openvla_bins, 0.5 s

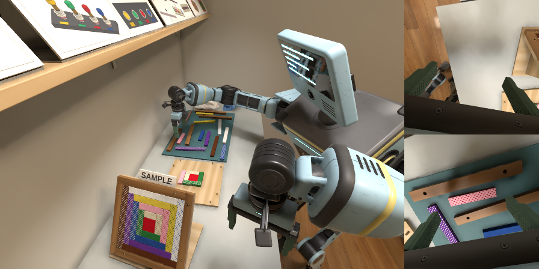R -120 -27 1124, 3 84 55, 25 -54 81, 110. L 124 225 453, 3 83 55, -86 -26 44, 110. Base. Camera 666, -3 -84 -55

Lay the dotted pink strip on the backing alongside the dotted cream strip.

128 136 134 128 128 128 254 128 128 128 128 128 128 255 128 128 128
